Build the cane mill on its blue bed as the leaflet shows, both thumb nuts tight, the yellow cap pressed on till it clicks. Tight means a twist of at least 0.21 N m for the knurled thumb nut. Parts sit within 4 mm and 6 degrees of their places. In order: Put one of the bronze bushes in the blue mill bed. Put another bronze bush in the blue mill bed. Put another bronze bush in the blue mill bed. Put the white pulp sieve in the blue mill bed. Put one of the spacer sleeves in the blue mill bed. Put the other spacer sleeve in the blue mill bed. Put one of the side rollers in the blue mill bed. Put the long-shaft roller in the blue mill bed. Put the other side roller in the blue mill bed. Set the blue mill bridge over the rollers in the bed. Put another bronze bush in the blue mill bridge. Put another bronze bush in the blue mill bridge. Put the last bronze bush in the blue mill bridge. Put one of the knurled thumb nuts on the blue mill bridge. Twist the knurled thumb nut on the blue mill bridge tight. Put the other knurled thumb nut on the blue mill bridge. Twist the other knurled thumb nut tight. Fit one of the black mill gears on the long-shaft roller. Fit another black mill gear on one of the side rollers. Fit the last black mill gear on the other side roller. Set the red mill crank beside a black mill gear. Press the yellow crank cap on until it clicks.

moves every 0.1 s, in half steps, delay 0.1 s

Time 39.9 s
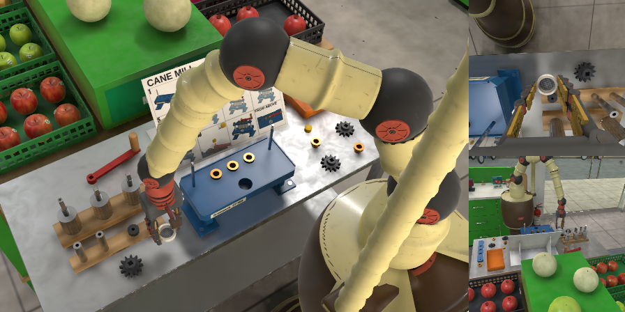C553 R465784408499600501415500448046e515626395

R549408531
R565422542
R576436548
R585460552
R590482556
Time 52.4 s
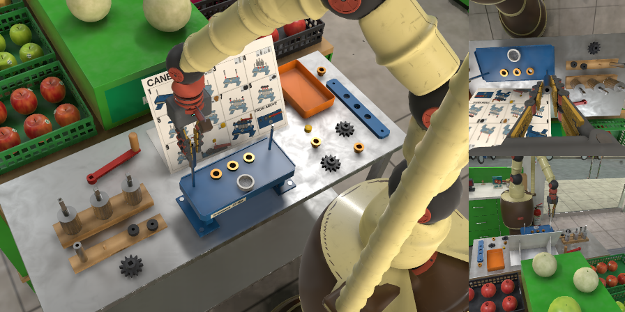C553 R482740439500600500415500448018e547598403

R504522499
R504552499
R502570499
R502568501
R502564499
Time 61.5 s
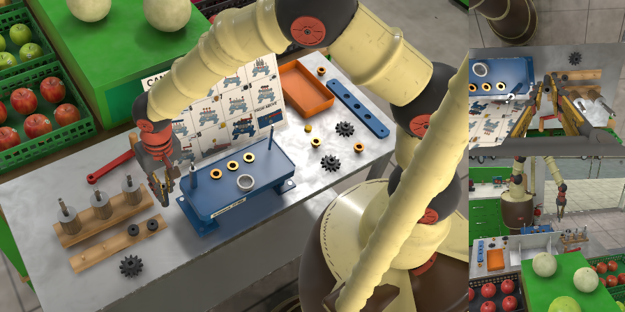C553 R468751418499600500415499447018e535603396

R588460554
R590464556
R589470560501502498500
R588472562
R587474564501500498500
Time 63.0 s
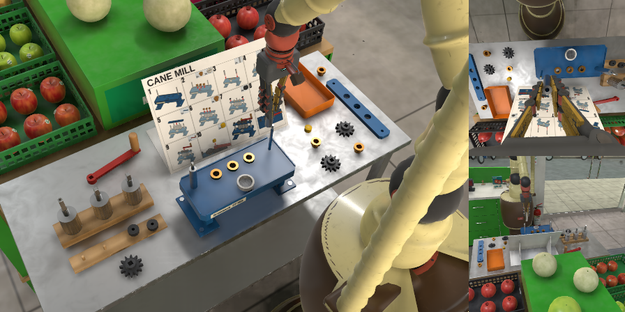C553 R533733469499600499415499448018e574590408

R507516506
hold
hold
hold
hold
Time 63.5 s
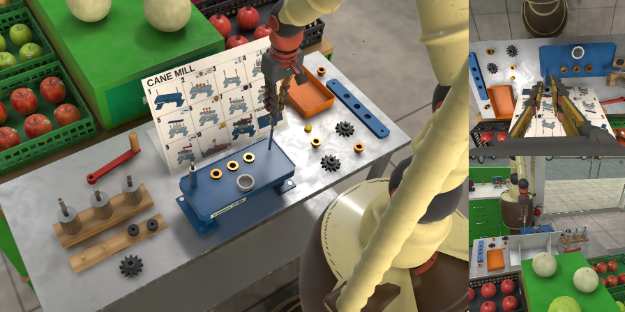C553 R536736472500600500415500448018e573591411

R504498501
hold
hold
hold
R502498499
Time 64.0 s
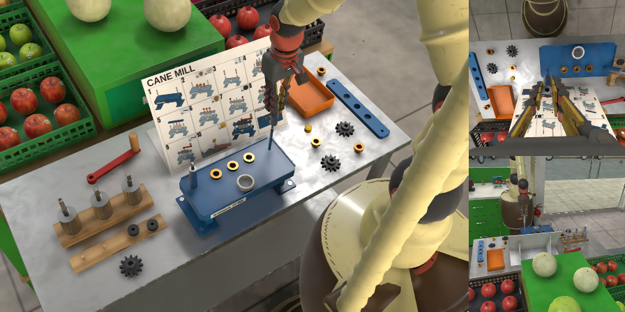C553 R536737472500600500415500448018e573591411

R501500498
R501502498
R502504499
R504506499
R504506499
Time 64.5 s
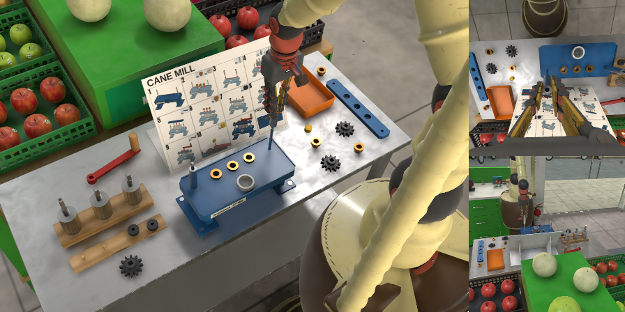C553 R536738472500600500415500448018e573591412

R502506499
R502506499
Re489502516
R502498499
hold
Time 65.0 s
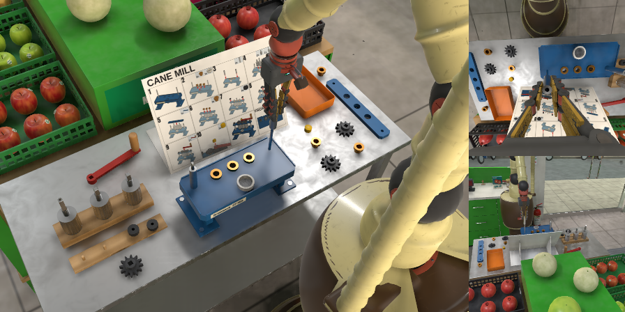C553 R536740472500600500415500448018e572592413

hold
R502524499
R502552499
R502570501
R502570501
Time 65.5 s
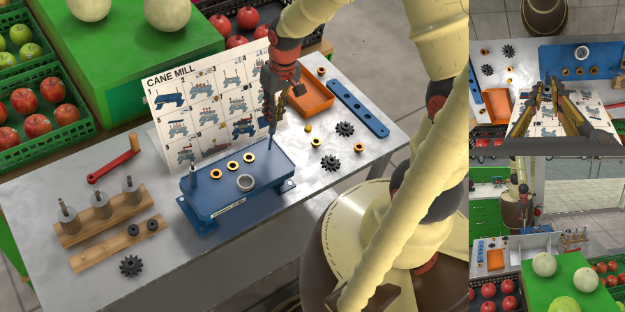C553 R535748472500600500415500448018e569595417

R504566499
R505558497
R503540497
R503524497500500500516
R504508499
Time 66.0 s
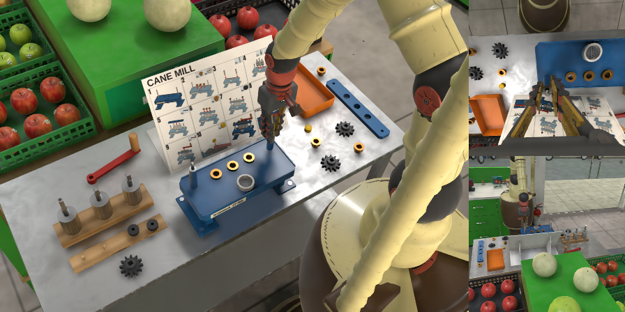C553 R535764472500600500415500448018e563604427

hold
hold
hold
hold
hold
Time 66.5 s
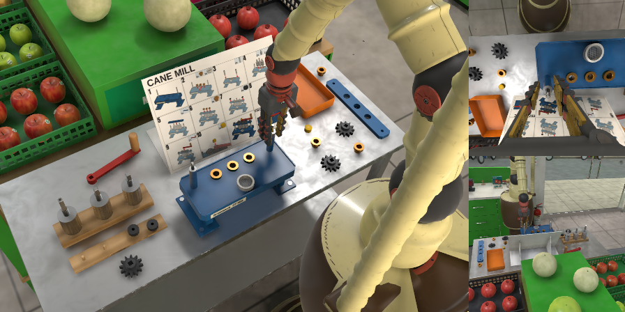C553 R536765472500600500415500448032e563605428

hold
hold
hold
R502464499
R499430498501502502505
R479410492501510502500
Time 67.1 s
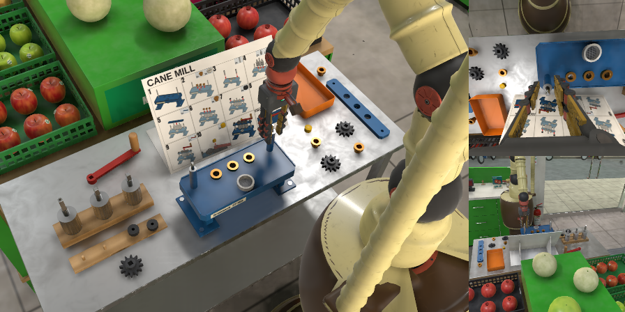C553 R535760472500600500415500448034e564603426

R457414483500520500515
R427440478499534498500
R404470471498544499524
R395488467498550499500
R394492464498550501521
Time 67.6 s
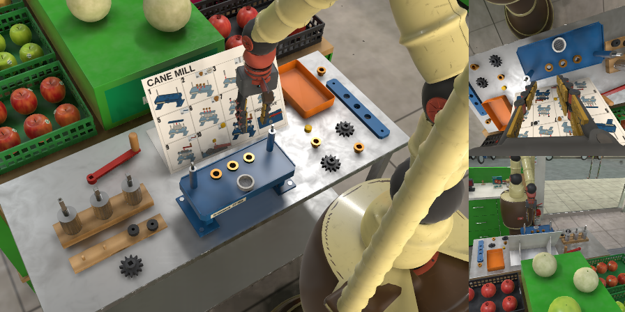C553 R518745466500600501403500474051e563596415

R396492465499550502500
R398492463499550502500
R398492463499550502500
R396492465499550502500
R395496467499550502500
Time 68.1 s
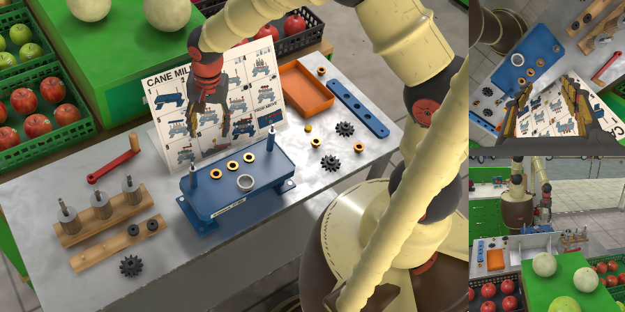C553 R489743457501600500402501520067e549599412

R396502465499550504500
R398510465499548504500
R400518466499548502500
R401530466499548502500
R405542468499546502500
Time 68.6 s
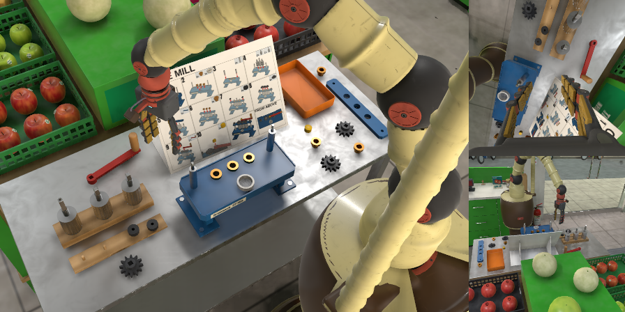C553 R464745449501600500419501558067e533608410

R413552470501544502500
R424560473501540504500
R447558480501528504500
R470550489499516502500
R485546495499508502500
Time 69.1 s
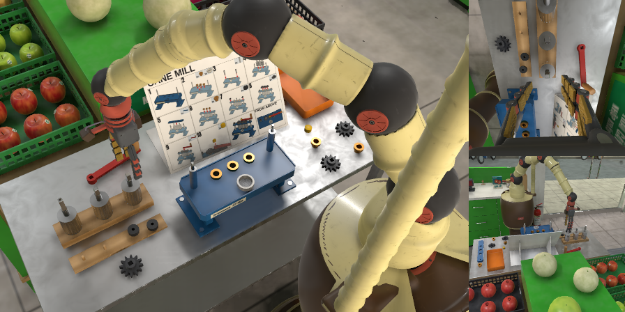C553 R441760442501600500445500584067e516623410

R493546496
R499544498
R501538498
R502524499
hold
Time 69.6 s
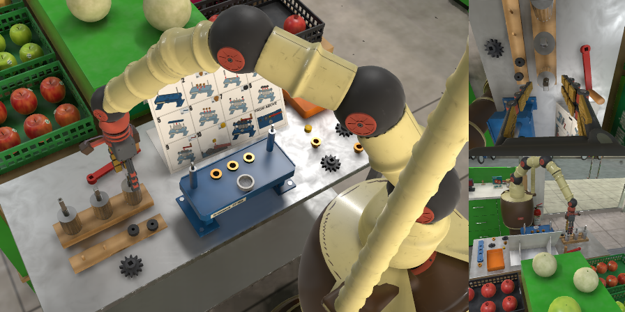C553 R439773441501600500448501585067e510632411

hold
R504496499
hold
hold
hold
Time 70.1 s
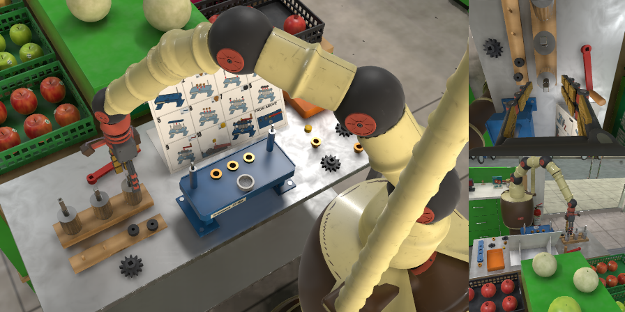C553 R439774441500600500448500585067e510633411

R502502499499510502500
R503510497499518502500
R504518495500516500500
R501524496502512501500
R502532499
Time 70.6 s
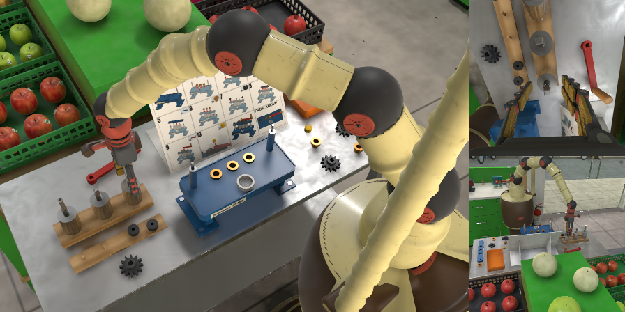C553 R439778440500600500457500590067e509634411

R502538499500502500500
R502538501
R502532501
R504518499
hold
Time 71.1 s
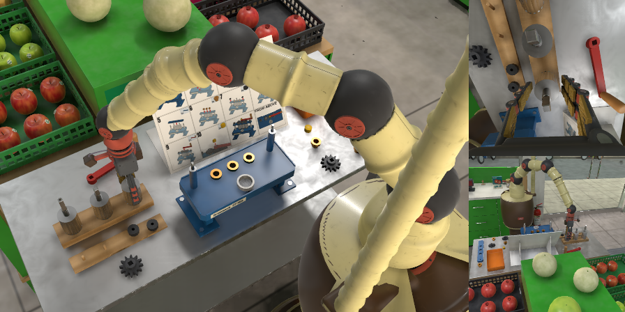C553 R438787440500600500459500591067e506642413

hold
R504496499500500500460
R502498499500500500460
R502498499499500502460
R502496499
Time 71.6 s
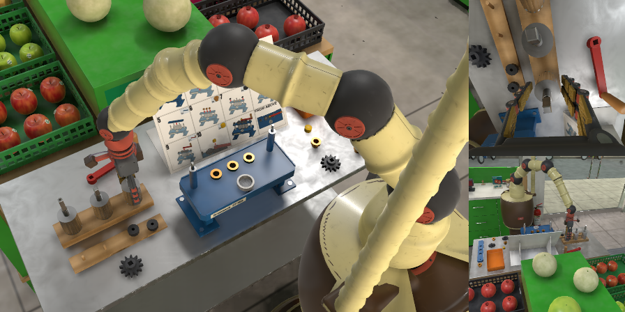C553 R439788440500600500459500591067e506642413

hold
hold
hold
hold
R502496501500500500460
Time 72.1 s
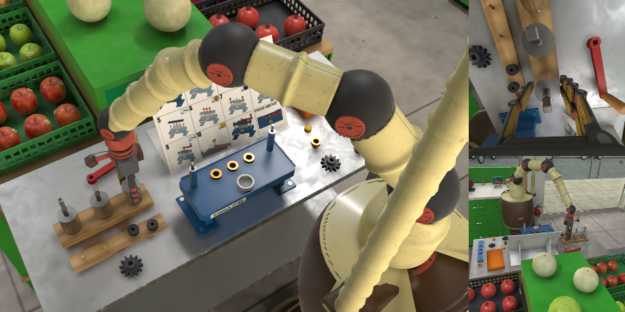C553 R439788440499600500459500591062e506642413

R502496501500500500460
R502496499500500500460
R502496499500500500490
R502496499500500500490
R502496499500500500490
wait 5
R502472499
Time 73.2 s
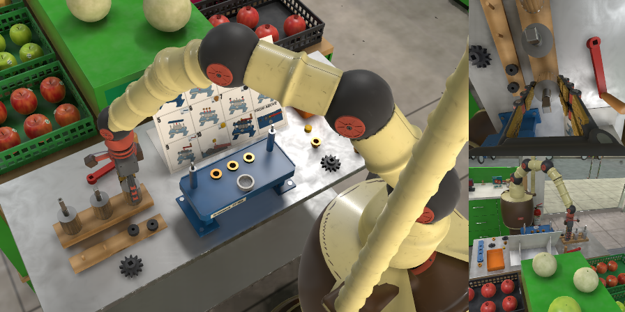C553 R439788440500600500459500591049e506642413

R506448502
R512428510
R527424523500498500500
R548428542500494500500
R564442557500492500500
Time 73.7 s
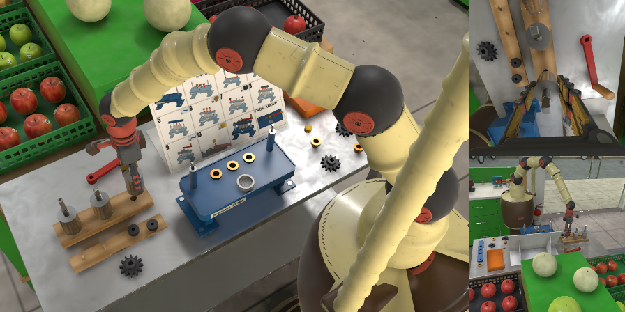C553 R443776443500600500458500591049e510634413

R576452560500492500500
R579454557500492500500
R579452549500492500500
R585452544501492498500
R589454537502492499500
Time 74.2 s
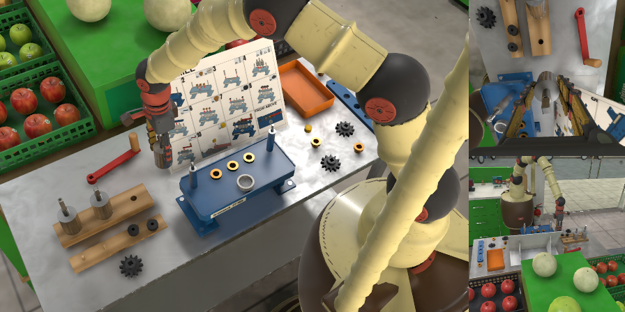C553 R463766458499600499451500587049e524621419

R590454533502492501500
R594456526500490500500
R599462519499490498500
R601470511501492498500
R601478505501492498500
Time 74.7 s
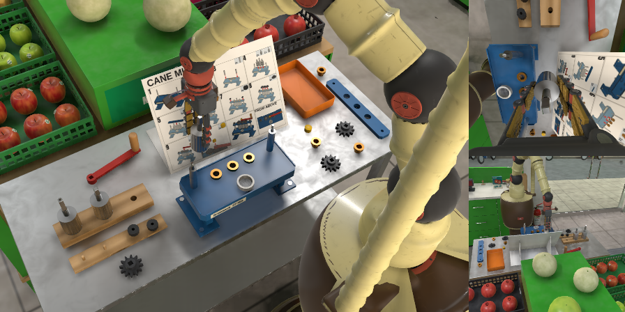C553 R486758465499600500444500583049e540610421

R604486495501490498500
R602492489501490498500
R596498485501492498500
R586502486498494499500
R557508490498496499500
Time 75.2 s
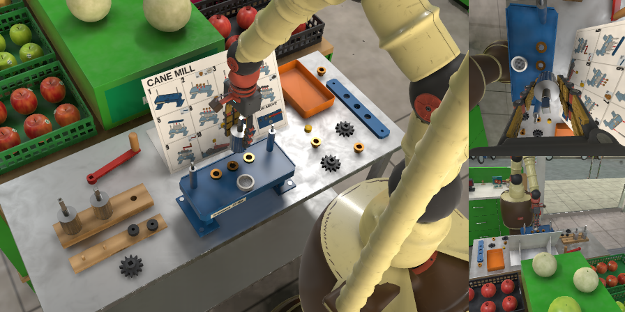C553 R515757464499600501437499578049e555602419

R529512494
R509508497
R502498499e485504514
Re493498508
hold
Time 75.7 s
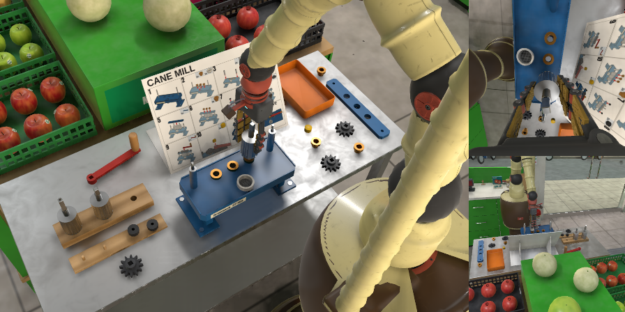C553 R520761463500600500436500577049e556603421

R504490499
hold
hold
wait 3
R502492499
R502496499
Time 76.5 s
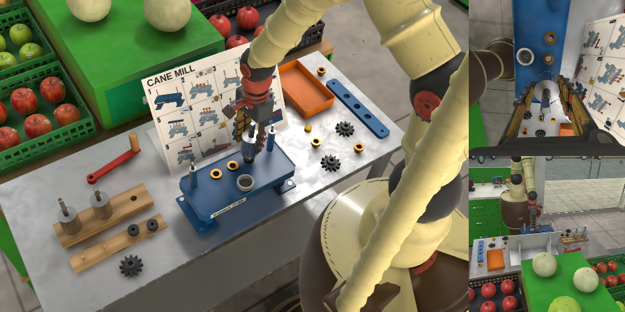C553 R520761463500600500436500577049e556602421

R504500499
R504500499
R502500499
R502500501
R502502499
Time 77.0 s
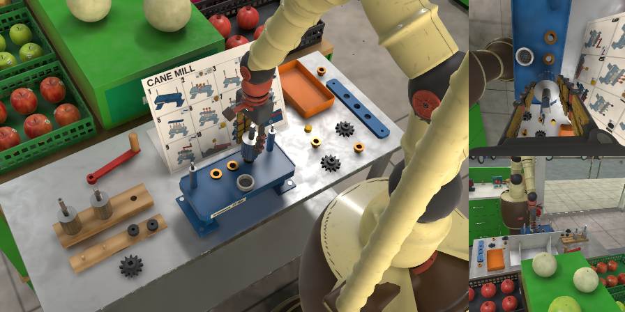C553 R520763463500600500436500577049e555604422

R502500499
R502500499
R502500501
R504500499
R504504499500500500515
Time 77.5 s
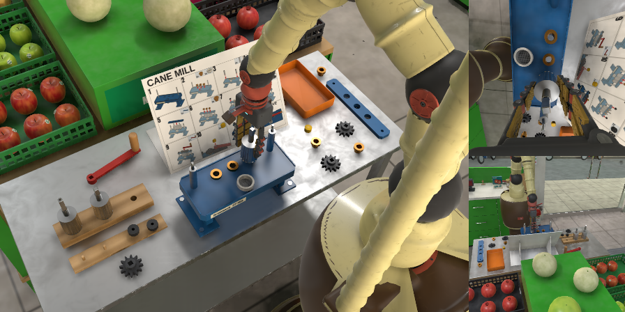C553 R520766463500600500436500577049e554606424

R502500499
hold
hold
R504498499
hold
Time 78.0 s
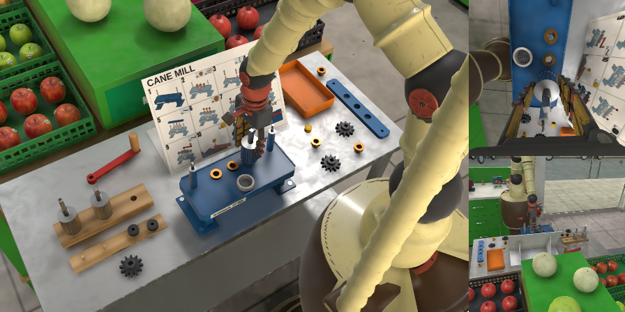C553 R520767463500600500436500577056e553606424

hold
hold
R502466499
R499434496
R484418485
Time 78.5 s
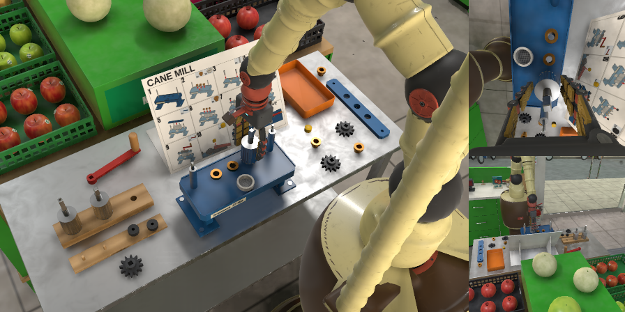C553 R520765463500600500436500577064e554605423

R467424469500502500500
R442440458
R425460444498502499503
R417472442498504499500
R415476443
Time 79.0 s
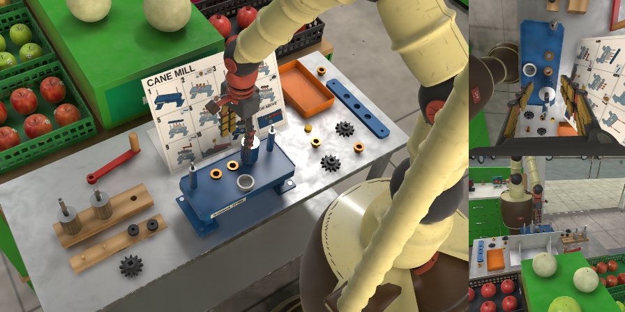C553 R511749455500600501437499578064e556596411

R415480443498504501500
R412484445498504501500
R409488448498504501500
R409496450
R406502453499504502500
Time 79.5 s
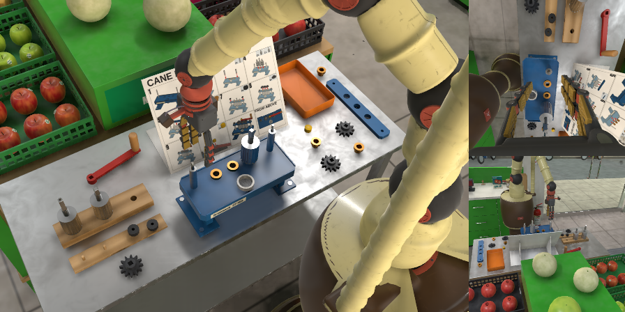C553 R487744440500600500440500580067e546598404

R404506457
R403508461499504502500
R405510463
R403510467499504504500
R403510469
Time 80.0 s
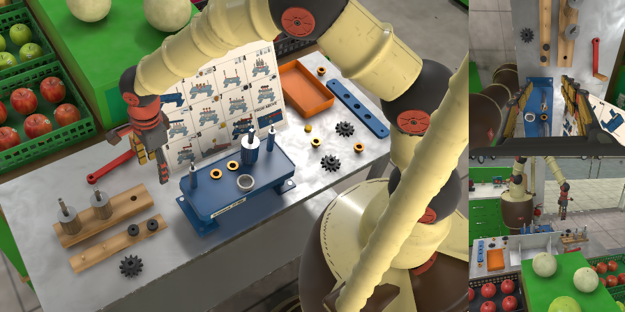C553 R457746428501600500443500582067e530606400

R402510473499502502500
R399512476499504502500
R397514480
R401514483499504502500
R400514487
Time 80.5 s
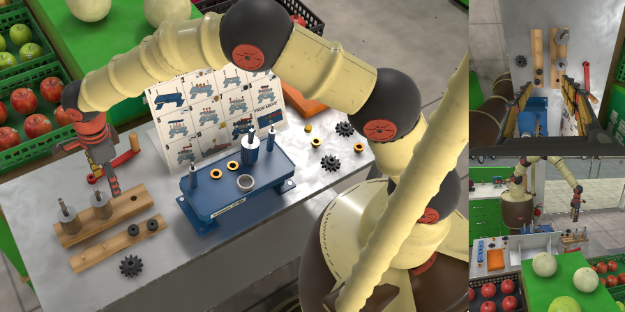C553 R430750421501600500445501584067e513620398

R401516489499504504500
R409530491
R421550493501502502500
R451570496501502502500
R480578498
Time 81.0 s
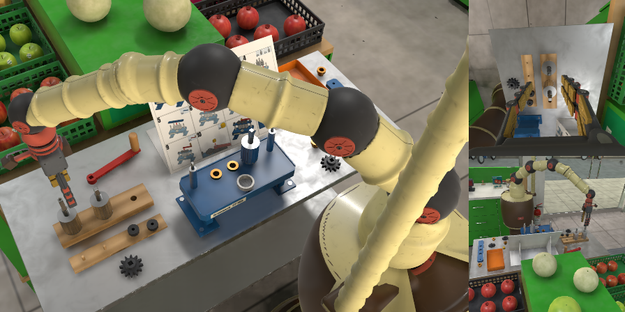C553 R403758418501600500448501585067e496643397

R498564499
R504544499
R504522499
R504508499
hold
